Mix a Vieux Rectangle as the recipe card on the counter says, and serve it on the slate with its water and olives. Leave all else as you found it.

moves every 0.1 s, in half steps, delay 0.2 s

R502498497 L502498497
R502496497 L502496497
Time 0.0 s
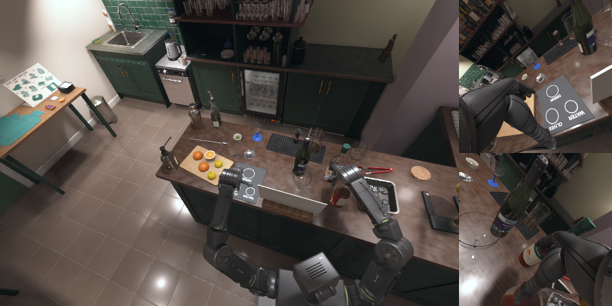C551 R601736387500600500518500598080t513490603i518589604m503590605r489590602l476588586e624717297 L489725383500600500482500402080t513510603i518411604m503410605r489410602l476412586e466720299

R502488497e499490502 L502488497e500488503
R501476498e499476502 L501476498e500476503
R501462498e500462503 L501460498e499462502
R501450496e500452503 L501448496e500452503
R501438496e498448503 L501436496e505446504
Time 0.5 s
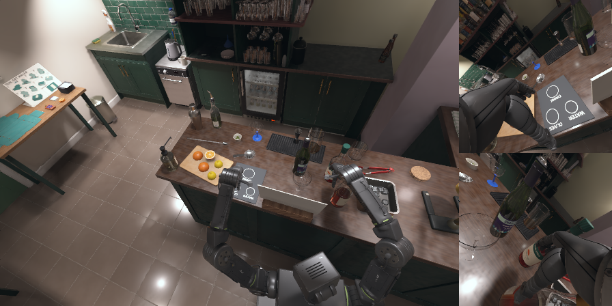C551 R601734387500600500518500598080t513490603i518589604m503590605r489590602l476588586e624713297 L489723383500600500482500402080t513510603i518411604m503410605r489410602l476412586e466717299

R502434497e496448505 L502434497e508442506
R501438498e496448505 L502438497e506444505
R501442498e498448503 L501444498e503446502
R501446498e499448502 L501444498e500446503
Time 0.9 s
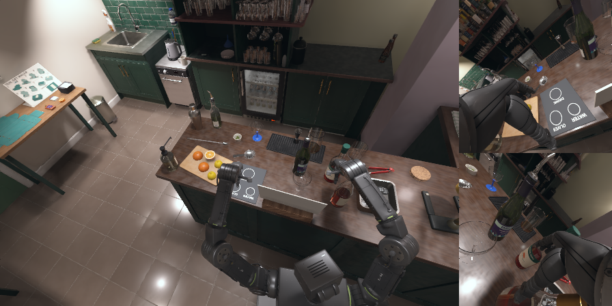C551 R601724387500600500518500598080t513490603i518589604m503590605r489590602l476588586e624705298 L489713383500600500482500402080t513510603i518411604m503410605r489410602l476412586e466707299

R502444497e500446503 L501444498e500446503
R502444497e500446503 L502442497e500444503
R502442497e500446503 L502442497e502444501
R501444496e499446502 L502442497e502444501
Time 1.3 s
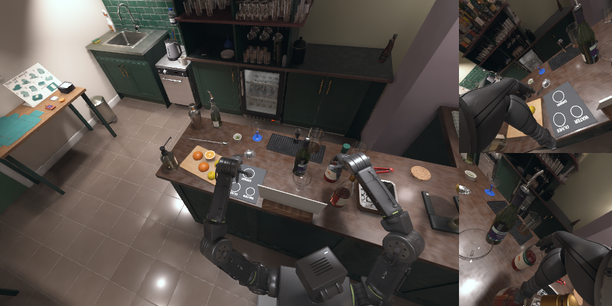C551 R601714387500600500518500598080t513490603i518589604m503590605r489590602l476588586e624696298 L489703383500600500482500402080t513510603i518411604m503410605r489410602l476412586e467698300

R501444496e499446502 L501444496e502444501
R501444496e499446502 L501444496e502446501
R501446498e499448502 L502446497e500446503
R501448498e500448503 L502448497e498448503
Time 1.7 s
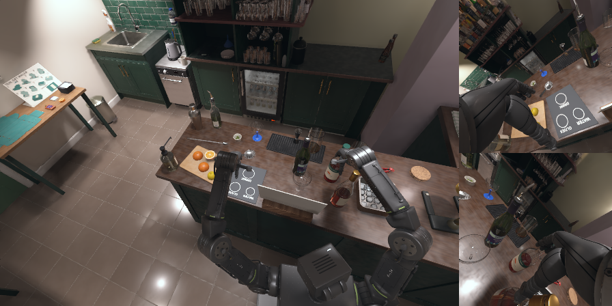C551 R601705387500600500518500598080t513490603i518589604m503590605r489590602l476588586e624686298 L489694383500600500482500402080t513510603i518411604m503410605r489410602l476412586e467689299

R501448498e500448503 L501448498e498448503
R502446497e502446501 L501446498e499446502
R502444497e499446502 L502442497e500444503
R502446497e500446500 L502446497e500446500
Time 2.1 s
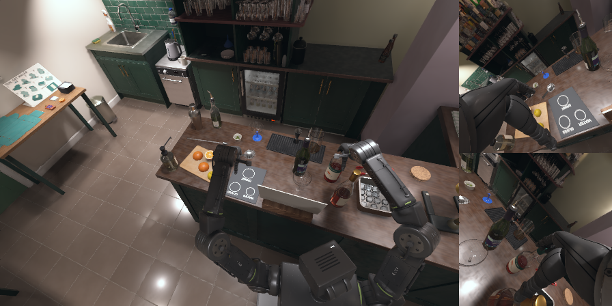C551 R601696387500600500518500598080t513490603i518589604m503590605r489590602l476588586e624677298 L489685383500600500482500402080t513510603i518411604m503410605r489410602l476412586e466680299

R502454497e503446500 L502454497e496448499
R502466497e504456498 L502466497e494458498
R502480497
L501490496
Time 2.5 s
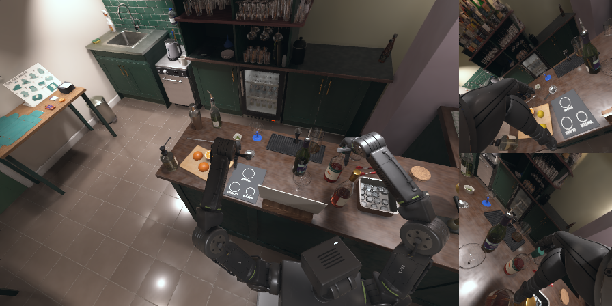C551 R601688387500600500518500598080t513490603i518589604m503590605r489590602l476588586e624668297 L489677383500600500482500402080t513510603i518411604m503410605r489410602l476412586e466671299

hold
hold
L502496497
hold
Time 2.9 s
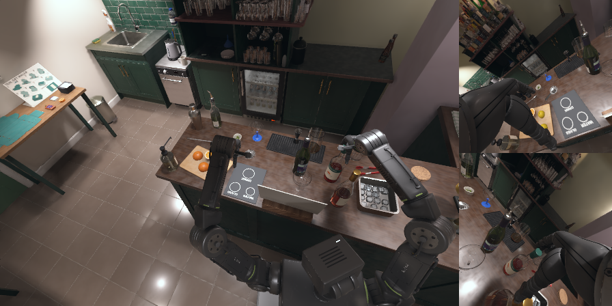C551 R601686387500600500518500598080t513490603i518589604m503590605r489590602l476588586e624667297 L489675383500600500482500402080t513510603i518411604m503410605r489410602l476412586e465670299

hold
R502496497 L502496497
R502490497e500492503 L502490497e502490501
R502480497e500482503 L502480497e502480501
R501468496e500468503 L502466497e500468503
R501456496e499458502 L502454497e500456503
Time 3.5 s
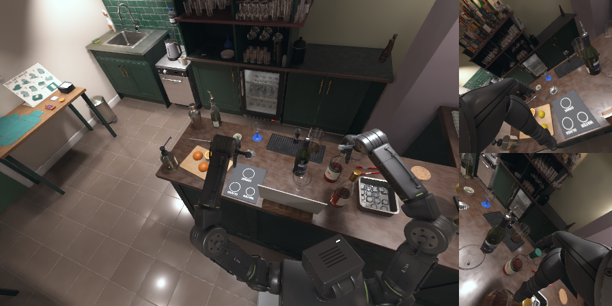C551 R601685387500600500518500598080t513490603i518589604m503590605r489590602l476588586e624666297 L489674383500600500482500402080t513510603i518411604m503410605r489410602l476412586e466669299

R501444496e498450503 L502442497e504448505
R502432497e495448506 L502434497e508442506
R501432498e495448506 L502432497e508442506
R501438498e496448505 L501438498e504444505
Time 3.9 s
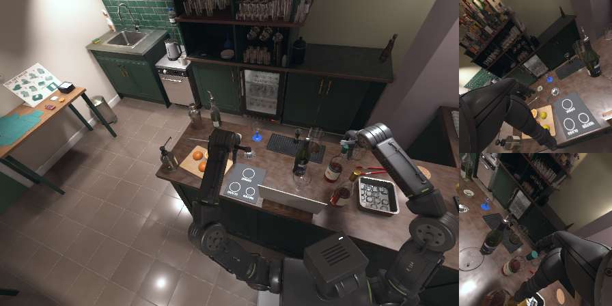C551 R601676387500600500518500598080t513490603i518589604m503590605r489590602l476588586e624658297 L489665383500600500482500402080t513510603i518411604m503410605r489410602l476412586e466661299

R502444497e498446503 L500442497e500446503
R502446497e499446502 L501444496e500446503
R501444496e499446502 L501444496e502444501
R501446496e500446503 L502446497e500446503
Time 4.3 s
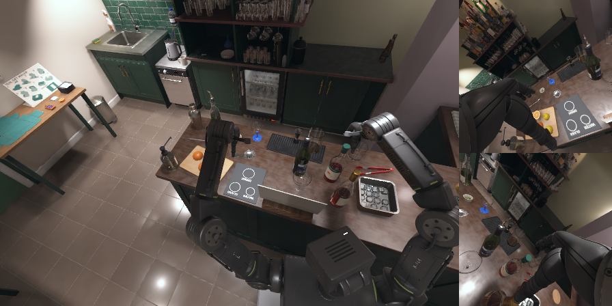C551 R601666387500600500518500598080t513490603i518589604m503590605r489590602l476588586e624649298 L489655383500600500482500402080t513510603i518411604m503410605r489410602l476412586e467651299

R502444497e500446503 L502444497e500446503
R502444497e500446503 L502444497e500446503
R502442497e499446504 L502442497e503444502
R502442497e498446503 L502442497e503444502
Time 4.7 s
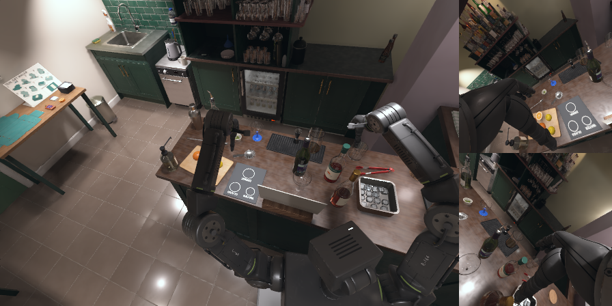C551 R601657387500600500518500598080t513490603i518589604m503590605r489590602l476588586e624639298 L489646383500600500482500402080t513510603i518411604m503410605r489410602l476412586e466642299

R502444497e499446502 L502442497e502444501
R502446497e500446503 L502444497e499446502
R501444496e500446503 L502444497e500446503
R501444496e500446503 L501444496e500446503
